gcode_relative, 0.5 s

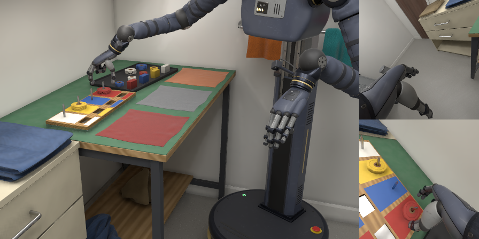R 434 -590 75, 0 1 -100, 72 -69 0, 70, tips 15 4 125, 24 89 126, 6 89 126, -10 40 66, -21 39 60. L 454 287 113, 0 0 -100, -100 0 0, 96, tips 15 12 123, 21 -106 124, 4 -106 125, -13 -107 122, -28 -104 102. Base. Camera 1400 845 596, -65 -66 -38, -71 70 0

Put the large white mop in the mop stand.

T1 G91 G1 X-36.2 Y-24.4 Z46.1 A-0.4 B0.0 C-8.5 S69.6
